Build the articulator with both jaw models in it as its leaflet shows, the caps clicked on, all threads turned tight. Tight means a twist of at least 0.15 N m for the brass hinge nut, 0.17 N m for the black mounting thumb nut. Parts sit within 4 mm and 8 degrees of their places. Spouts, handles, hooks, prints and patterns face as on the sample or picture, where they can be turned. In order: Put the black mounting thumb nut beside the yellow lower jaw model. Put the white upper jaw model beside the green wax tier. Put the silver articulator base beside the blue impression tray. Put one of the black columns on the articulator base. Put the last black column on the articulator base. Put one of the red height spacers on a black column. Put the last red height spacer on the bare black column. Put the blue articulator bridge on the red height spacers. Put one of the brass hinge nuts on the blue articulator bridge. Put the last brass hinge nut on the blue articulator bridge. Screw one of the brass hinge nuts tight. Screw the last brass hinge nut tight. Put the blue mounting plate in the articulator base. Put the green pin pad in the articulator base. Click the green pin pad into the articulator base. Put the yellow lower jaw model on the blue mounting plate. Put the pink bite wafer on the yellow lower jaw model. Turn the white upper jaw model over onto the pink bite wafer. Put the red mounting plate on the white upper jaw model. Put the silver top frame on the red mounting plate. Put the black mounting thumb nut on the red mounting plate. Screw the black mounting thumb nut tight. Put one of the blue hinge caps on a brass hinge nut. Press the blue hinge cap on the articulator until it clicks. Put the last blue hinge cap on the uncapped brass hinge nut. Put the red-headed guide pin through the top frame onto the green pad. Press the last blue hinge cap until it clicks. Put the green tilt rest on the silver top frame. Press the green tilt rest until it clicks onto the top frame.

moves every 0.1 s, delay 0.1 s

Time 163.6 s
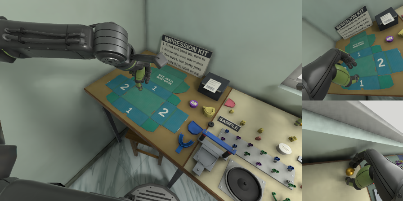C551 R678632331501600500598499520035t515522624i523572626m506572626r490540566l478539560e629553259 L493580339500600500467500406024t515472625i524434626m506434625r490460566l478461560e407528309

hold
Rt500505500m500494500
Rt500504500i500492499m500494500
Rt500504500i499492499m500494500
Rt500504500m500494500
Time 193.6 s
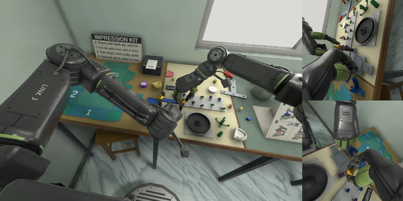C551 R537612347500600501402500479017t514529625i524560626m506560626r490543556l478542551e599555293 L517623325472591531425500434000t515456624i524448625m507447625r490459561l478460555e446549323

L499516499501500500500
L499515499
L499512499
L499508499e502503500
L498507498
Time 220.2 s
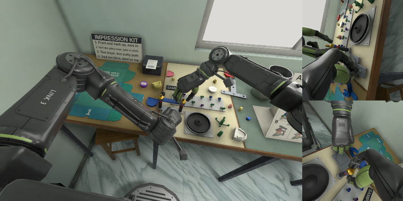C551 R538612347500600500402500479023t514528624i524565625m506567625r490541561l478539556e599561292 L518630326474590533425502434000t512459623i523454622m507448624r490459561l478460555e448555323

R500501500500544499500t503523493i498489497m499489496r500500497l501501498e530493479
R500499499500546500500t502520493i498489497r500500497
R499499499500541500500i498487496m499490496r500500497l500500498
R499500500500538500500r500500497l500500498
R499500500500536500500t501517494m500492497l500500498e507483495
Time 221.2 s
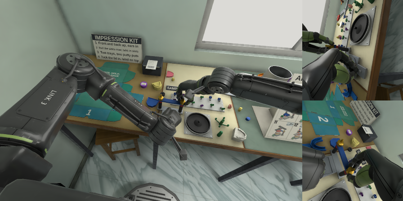C551 R538613347500600499457501590017t515532623i524564625m506563624r490541557l478541552e612554284 L518631326473590533425502434000t512459623i523454622m507448624r490459561l478460555e448556323

R499500501500550499500r499501499
R499500501500553500500t502517495i499490497m500494498r499501499
R500499501500543500500e469504521
R500499501500528499500
R500499501500521499500
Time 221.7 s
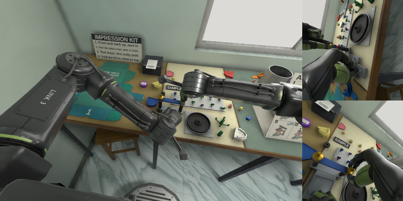C551 R538612347499600500540501592016t514531623i524562625m506563624r490543556l478542551e598556294 L518630326474590533425502434000t512459623i523454622m507448624r490459561l478460555e448555323

R500499501500520500500t503516495i498493498m500496499
R500499501500519500500t503515495i498494498m500497499
R500499500500521499500t503514496e483501508
R500500501499534500500t503513496e472485514 Li502494503
R500500501499545500500t502510497i499495499m500498499e463472517
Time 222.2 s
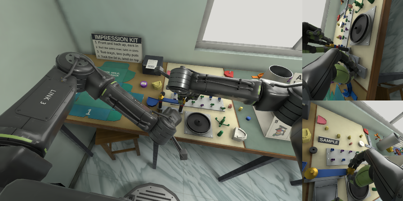C551 R537613347499600500576500565017t514531624i524563625m506563624r490543556l478542551e585555300 L518630326473590533425502434000t512459623i523454622m507448624r490459561l478460555e448555323

R500499501500532499500t501504499i500498500m500499500e472478511
R500499501500509499500t500499500i500501500m500501500 L495511496
R501500500499480501500t500498500i500503500m500502500
R501500499499455501500
R501499498500444501500i500502500e543487482
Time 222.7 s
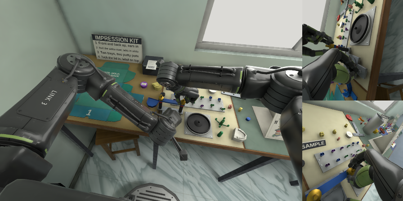C551 R538613347500600500589500545021t514528624i524563625m506564625r490543556l478542551e581550302 L519631326474591533425502434000t512459623i523454622m507448624r490459561l478460555e449556323

R500500498500442501500m500501500
R500500499499442500500t500501500e542490475 Li503493503
R500500499499443500500
R499498499500448501500e532496476
R499497499500454502500m500501500r500499502l500499501e521487482
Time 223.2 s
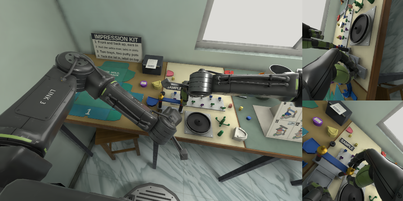C551 R538612347501600499495501600023t514528624i524566625m506566625r490543556l478542551e606542289 L518629326473590533425502434000t512459623i523454622m507448624r490459561l478460555e448554323

R499500499500459501500
R499500499500464501500t500499500
R499499500500469501500r500500501l501500501
R499499501500470501500
R499499500500470501500e502518500
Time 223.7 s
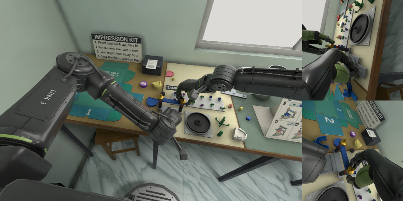C551 R538613347501600499433501574024t514527624i524566625m507566625r490542558l478541552e610540285 L518630326473590533425502434000t512459623i523455622m507448624r490459561l478460555e448555323

R498498500501468501500e501535501 Le501505499
R499498500501466500500e497543502
R500499500500464500500r500499502l500499501e488542507
R500500500500457500500i500500501r500500502
R499499500501451500500t501502501i500501501m500498501r500499508l501498507
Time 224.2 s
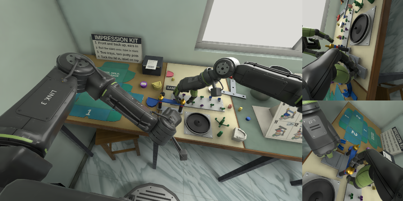C551 R538613347501600499402501519024t514527624i524567625m506567625r490541559l478541553e605559288 L518630326473590534425502434000t512459623i523455622m507448624r490459561l478460555e448555323

R498498500501466500500t501503500i500498500m500499500r500499506
R499499499500490500500t502511497i499494498m500495498r500500503l501500503
R500500499500517499500t503522493i498487496m499490496r500500497l500500498
R500500499500541499500t503524492i498486496m499488496r500500497l501500497
R500499498500547500500t503522492r500500497l501500497e530488478
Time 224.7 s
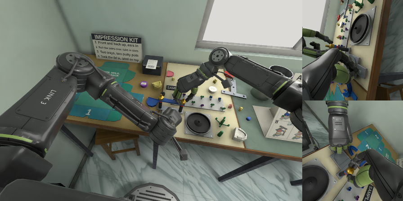C551 R538613347501600500400501491017t515532623i524565625m506564624r490541564l479539558e601560291 L519630326474590533425502434000t512459623i523455622m507448624r490459561l478460555e448555323

R500499498500541500500t502520493m500491497r500500497
R499499499500538500500t502518493i498488496l500500498
R498499500500537500500t502515495i498490497m500493497r500501497l500500498e508484494
R498499500500535500500t502513496i499492498m500495498l500500498e502484499
R499499499500534499500t502512496i499493498m500496498r500501497l500501498 Li503492503
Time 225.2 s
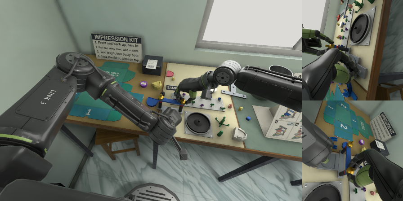C551 R538613347500600499423501564016t514532623i524564625m506562624r490540560l479539554e612553283 L518630326473590533425502434000t512459623i523454622m507448624r490459561l478460555e448555323

R499500500500535499500t502511497i499494498m500497499l500501498
R498500500500539500500t502509497r500501498e491503509
R499499500500543500500t502510497l500501499
R499499500500548499500t502511497r500501499
R498499501500553499500t502513496i499493498m500496498r500501499l500501499e466507526
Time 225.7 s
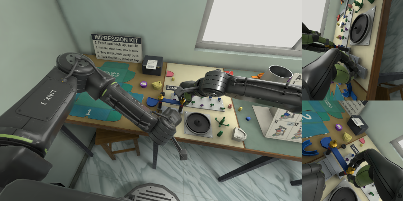C551 R538613347500600499492501600017t515532624i524564625m506562624r490542557l478541551e606553289 L518630326473590533425502434000t512459623i523454622m507448624r490459561l478460555e448555323

R499499501500557500500t502515495i499492498 Li503493504
R499499502500558500500t502516495m500495498e456506526
R499499501500548499500
R499498501499532498500e472500513
R500498501499522499500t504515496m500496499e480493509
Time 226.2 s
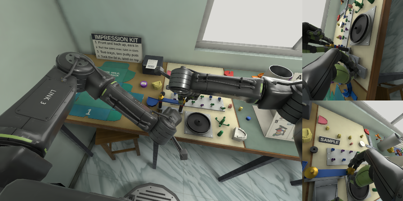C551 R538612347499600500576500565016t513531624i524563625m506562624r490543556l478542551e587556300 L519630326474590533425502434000t512459623i523454622m507448624r490459561l478460555e448555323

R501498501500520500500e482489508
R501499501500519500500t505514496i498495499e484486507
R500499501500519500500t505512497i499496499m500497499e485485506
R500498501499514500500t502506499i500498500m500499500
R500498501499504500500t499500500i501500500m500501500
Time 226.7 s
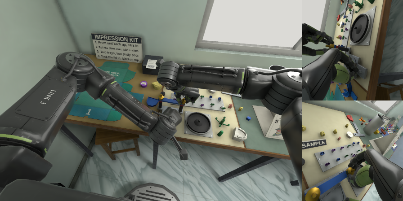C551 R538612347500600501594500534016t513531624i524563625m506562624r490543556l478542551e579550303 L519629326474590534425502434000t512459623i523454622m507448624r490459561l478460555e448555323

R501499501500484501500t499498500i500502500m500502500
R501499501500461501500t500497500i500503500m500503500e529485490
R501499500499447501500i500502500
R501500498499443500500m500501500
R500501498500442500500t500501499e545491475
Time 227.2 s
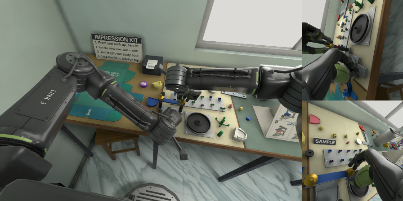C551 R538612348500600500569500573024t513526624i524565625m506565625r490543556l478542551e589546299 L519630326474591533425502434000t512459623i523454622m507448624r490459561l478460555e448555323

R500500498500442501500
R500499499499446501500m500501500r500499502l500499501 Lt501498499
R499499499500453501500t501500500i500501500r500500503l500499504e523493481
R499499500500458501500r500499504l500499503e512485488
R499499500500463501500t501499501m500501500r500500503
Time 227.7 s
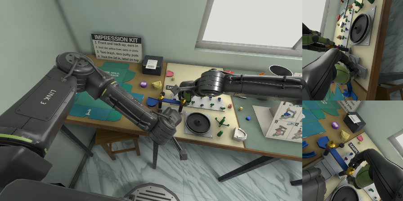C551 R538613347501600499475501597023t513527623i524566625m506566625r490542557l478541552e607542287 L518630326473590533425502434000t512460623i523455622m507448624r490459561l478460555e448555323

R499498500500468501500i499499500l501500502
R498498499500470501500i500497499r500499502
R497499498500470501500r500499501
R496499497499469501500i501495499r500499501l500499501e502530501
R496499496499467501500i501495499e499542502
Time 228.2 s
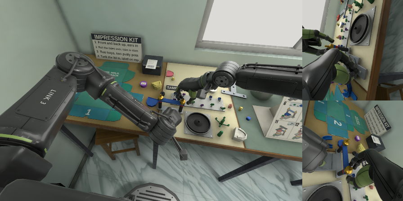C551 R539612348501600500424501565027t514526624i523569625m506567625r490541561l479540555e610540285 L518630326473590533425502434000t512460623i522456622m507448624r490459561l478460555e448555323

R496500495499465501500e491543507
R495501495498459500500i502499500e481542511 Li504490504
R495501495498450500500i503503501e466531523
R495500495499457501500i503505502r500500501
R498499498499478501500i501503501l501500501
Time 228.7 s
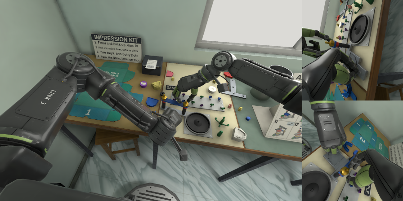C551 R538612348502600501400502497024t514526624i524563624m506567625r490541562l478539556e602560290 L518630325473590533425502434000t511460623i523455622m507448624r490459561l478460555e447555323

Ri499503501r500500502l501500502
R500500500i499502500
Rl500500501
hold
Rt501498500i500503500m500502500
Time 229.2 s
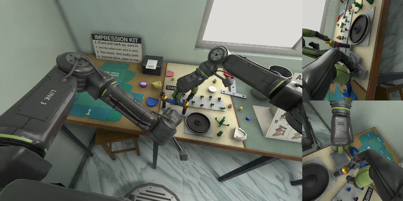C551 R538612348501600500402501478025t514526624i524567625m506567625r490541564l479539558e598561293 L518630326473591533425502434000t512460623i523455622m507448624r490459561l478460555e448555323

R499499500i499504500m501503500r500500501l500500501
R499498500t501498500i499505500r500500502
R499495500l500500501
R499492499i501500500l500500501
R499487499
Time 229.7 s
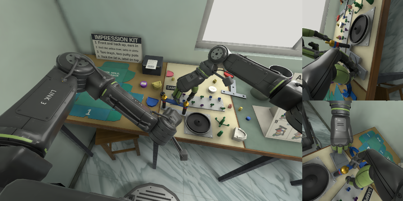C551 R538611348501600500402501478031t515524624i523572625m507569625r491541565l478539559e598561293 L519630326474591533425502434000t512460623i523455622m507448624r490459561l478460555e448555323

R498482500
R498482500i500499500
R499487499
R499493499
hold
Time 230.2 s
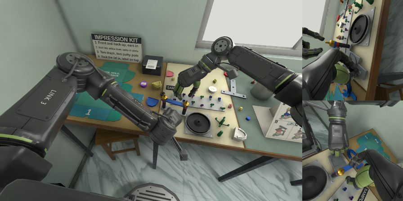C551 R538604348501600500402501478031t515524624i524570625m507569625r490541566l478539559e599558293 L519630326474591533425502434000t512460623i523455622m507448624r490459561l478460555e448555323

hold
R499499500
hold
R499499499
R502501495
R505503491
R506507490
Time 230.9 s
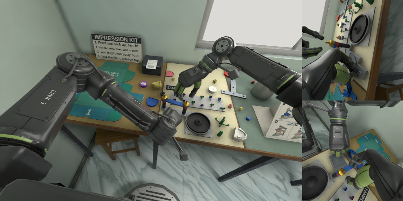C551 R539604346501600500402501478031t515524624i524570625m507569625r490541566l478539559e600558293 L519630325474591533425502434000t512460623i523455622m507448624r490459561l478460555e448555323

R505511491
R502515495e504505496
R500516498e500506499
R498512500e499505499
R498506500
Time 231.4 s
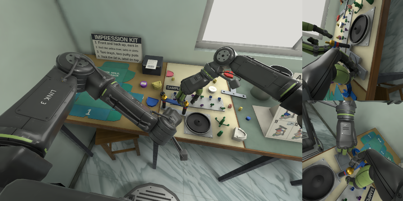C551 R541611343501600500402501478031t515524624i524570625m507569625r490541566l478539559e603561290 L518630326473591533425502434000t512460623i523455622m507448624r490459561l478460555e448555323

R499502500501499500500
hold
R499499499500500500500
Rm500501501
R499499499500506500500t500502499
R499500499502523500500t501507499i499497500m500498500r500500499l501500499
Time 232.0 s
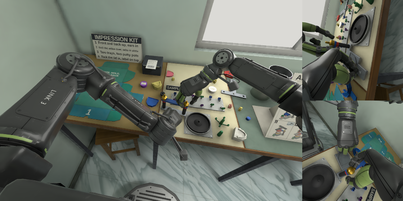C551 R541612343500600501403501478030t515524624i524570625m507569625r490541566l478539559e603561290 L518630326473591533425502434000t512460623i523455621m507448624r490459561l478460555e448555323

R498500498504538500500t501514497i499494499m499494498r499500497l501500497
R499500497503543500500t502519495i499491498m499491497e526491477
R498500498501543500500t499495501i501500500m500500501r500499502l500500501
R498499501500541500500t500492502r500500502l500500502
R498500502500539500500t501490502i499502501m501502502r500500502e505503494
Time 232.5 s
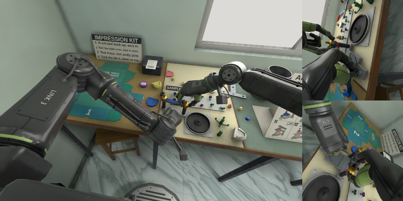C550 R541613343502600504408501540018t514533623i525566625m506566624r490540563l479539557e614559280 L518631326473590533425502434000t512460623i523455622m507448624r490459561l478460555e448555324

R500500503500541499500t500495501m501502501r500500501l500500501e499523496
R502500505500545499500t500499500i497505501e492530501
R500501503500547500500i499502500e485523509
R499501502500548499500t500502500i499502500
R499501501500535499500t500501500m499499500
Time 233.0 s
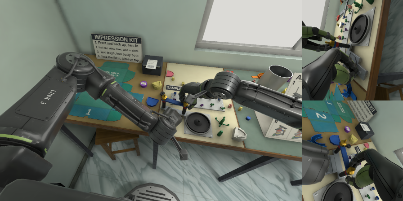C551 R540612343503600502464500593029t515524625i523567625m507569626r490540566l479539559e613566280 L518630326473591533425502434000t512460623i523456621m507448624r490459561l478460555e448555323

R499502500499516499500t500502500i500501501m499498500
Rt500506500i501489500m500489500
Rm500494500
Rt500505500i500493500m500494500
Rt500506498i499496498m500496498
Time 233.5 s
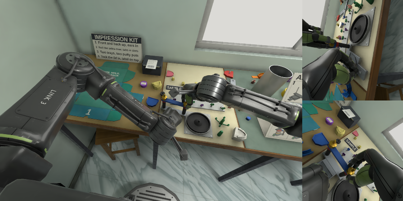C551 R540612343504600500495500600019t515529625i524563626m507563626r490540566l479539559e608569283 L518630326473591533425502434000t512460623i523456621m507448624r490459561l478460555e448555323

Rt501510497i499495498m500494497r500500498l500500498
Rt501513497i499492498m500492497r500500497
Rt501513497l501500497
Rt501514496i498491498m499492497r500500497l501501498
Rt501515495i498490497m499491496l501501498
Rt501516495r500501498l500501498
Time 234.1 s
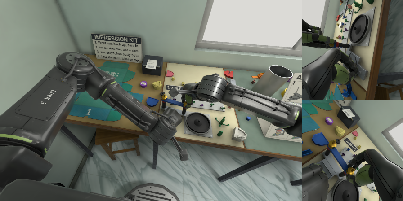C551 R540612343504600500495500600016t515530625i524562626m506561626r490540563l479540556e608569283 L518630326473591533425502434000t512460623i523456621m507448624r490459561l478460555e448555323

hold
Rt501518494i498489496m500491496r500501498
hold
Rt501520493i498488496m500490496r500501498l500500499
hold
Rt501521493i498487496m499489496l500500499
Rt500510497i499494498m500495498 Lt501498499
Rt500499500i500501500m500501500r500499501l500500501
Rt500497500i500502500m500503500l500500501
Rt500496500i500505500m500504500r500500501 Lt501498500
Rt500496500m500504500
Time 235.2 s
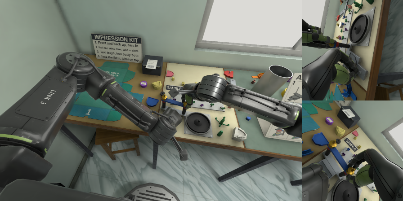C551 R540612343504600500495500600019t515529625i524564626m506563626r490541560l478540554e608569283 L518630326473591533425502434000t512460622i523456621m507448624r490459561l478460555e448555323

Rt500498500
Ri500502500
hold
R498499500
R496500499501500499500t500502500i500498500m500497499r500499502l501499502
Rt500506500i500493500m500493499r500499506l501499505
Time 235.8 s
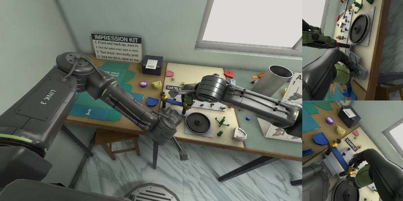C551 R540613343504600500494501600026t515526624i524568626m506566626r490541560l478540555e608569283 L518630326473591533425502434000t511460623i523456621m507448624r490459561l478460555e448555323

Ri500498499
Rt500505500i500499499m500499499
Rt500505498i499494498m500496498 Lt501497499
Rt501516495i498487498m500490496r500500498l500500498
Rt503525490i498482496m499484494r500500497
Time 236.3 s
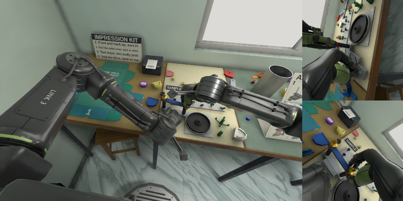C551 R540613343505600501495500600020t515530625i524567625m506564626r490540566l479539559e607569284 L518630326473591533425502434000t511460623i523456621m507448624r490459561l478460555e448555323

R498499499500503500500t503528489i498483495m499484493l501500497
R498500499499509500500t503529488m499484492r500500497l501500497
R497500499499513500500r500500497
R497500499499514500500t500528488l500500498
R498500499499513500500r499500497l500500498
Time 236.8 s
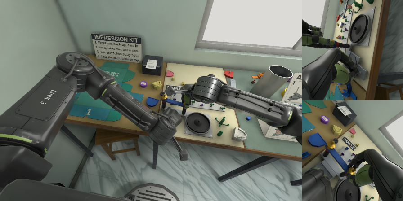C551 R540613343504600500507499600015t517532624i524562625m506562626r491540562l479539555e605570285 L518630326473591533425502434000t511460623i523456621m507448624r490459561l478460555e448555323

R498500499499513499500
R498500499500514499500i498488496m499483492r500501497l500501498
R498500500500514500500e489500508
R498500500499514500500
R499500500499514499500i498491497r499501498l500501498
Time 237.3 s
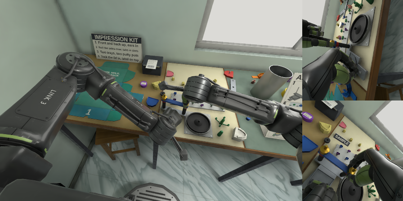C551 R539613343504600500532499595013t516532624i524559624m507563626r490541558l479540553e600572289 L518630326473591533425502434000t511460623i523456621m507448624r490459561l478460555e448555323

R499500499499514499500
R499499499499514500500
R499499499499514500500r500502499
R499499499500514500500e489498507
R499499499500513500500e490492508
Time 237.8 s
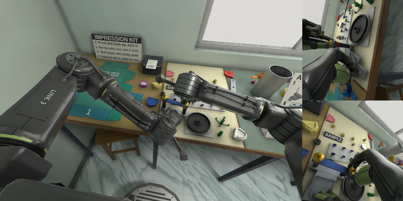C551 R540613343504600498558500582014t515532624i524560625m507563626r490542556l478541551e592573293 L519630325473591533425502434000t511460623i523456621m507448624r490459561l478460555e448555323

R499499499499513500500e491489508
R499499499499514500500e491489508
R499499499500514500500e491489508
R499499499500514500500
R500499499499514500500e491493506
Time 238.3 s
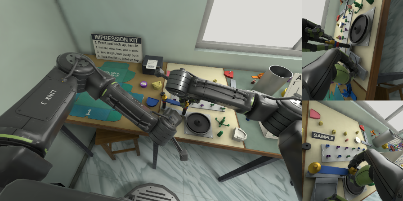C551 R539613343503600497575499566014t514533624i524559625m507564626r490543556l478541551e588568296 L519630325474591533425502434000t511460623i523456621m507448624r490459561l478460555e448555323

R500499499499511500500t505527489i498492497m498480491e493489506
hold
Rt507528488m497480490
hold
hold
